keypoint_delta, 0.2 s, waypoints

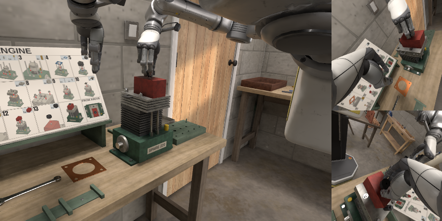R -51 98 784, -1 100 0, -23 0 -97, 30, tips 15 27 134, 26 74 135, 7 73 135, -11 45 62. L -188 72 607, 0 100 0, 20 0 -98, 11, tips 15 -31 134, 16 -69 135, 7 -47 80, -11 -44 72. Base. Camera 422, 2 29 96, 100 -6 0

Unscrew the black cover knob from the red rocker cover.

R501500500537499481466500520t499498500i500504500m500504500r500500500 L503499500497501496496501505t500500500i500500500m500500500r500500500 B500500500
